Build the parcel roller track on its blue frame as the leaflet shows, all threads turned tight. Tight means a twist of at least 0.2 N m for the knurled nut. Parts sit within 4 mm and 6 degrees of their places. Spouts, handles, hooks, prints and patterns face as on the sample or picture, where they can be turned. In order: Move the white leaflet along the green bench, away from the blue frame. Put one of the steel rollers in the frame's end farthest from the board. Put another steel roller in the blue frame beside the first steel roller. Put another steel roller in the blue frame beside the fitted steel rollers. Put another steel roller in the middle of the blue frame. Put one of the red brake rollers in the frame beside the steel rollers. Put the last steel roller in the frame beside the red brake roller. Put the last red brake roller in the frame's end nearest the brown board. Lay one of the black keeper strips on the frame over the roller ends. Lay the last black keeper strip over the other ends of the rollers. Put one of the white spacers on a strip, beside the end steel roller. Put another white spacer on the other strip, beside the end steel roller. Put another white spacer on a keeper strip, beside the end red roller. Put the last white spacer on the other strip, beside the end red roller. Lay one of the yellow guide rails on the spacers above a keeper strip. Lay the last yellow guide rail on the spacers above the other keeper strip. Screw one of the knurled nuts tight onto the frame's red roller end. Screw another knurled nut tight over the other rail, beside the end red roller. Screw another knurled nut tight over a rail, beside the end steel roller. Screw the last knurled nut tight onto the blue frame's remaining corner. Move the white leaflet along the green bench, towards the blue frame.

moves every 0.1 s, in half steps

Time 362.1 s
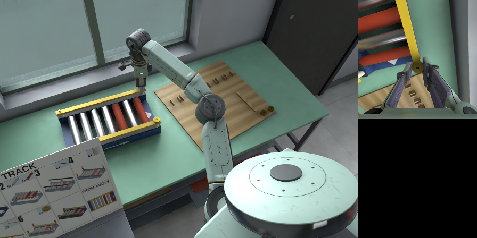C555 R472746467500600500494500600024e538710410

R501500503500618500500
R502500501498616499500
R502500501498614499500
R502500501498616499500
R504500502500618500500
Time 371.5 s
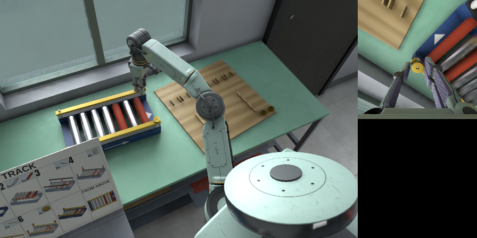C555 R473746467500600500460500408034e538701406

R500496500500454500500
R500498500500412500500
R502500501500386500500
R500500500500382500500
R500502500500380500500
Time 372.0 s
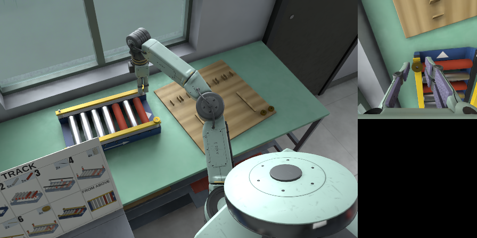C555 R473745467500600500539500408036e537703406

R500502500500382500500
R500500500502380501500
R498500499500382500500
R500500500500382500500
R498500499500388500500
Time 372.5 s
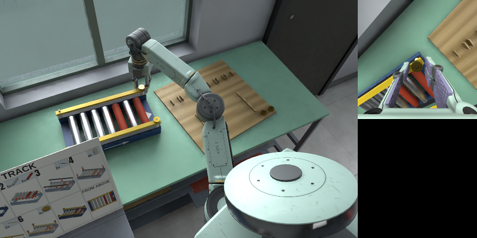C555 R473745467500600500599500488036e538705408

R500488500500428500500
R504480500500468500500
R522474498500486500500
R547478496500484500500
R579486492500476500500
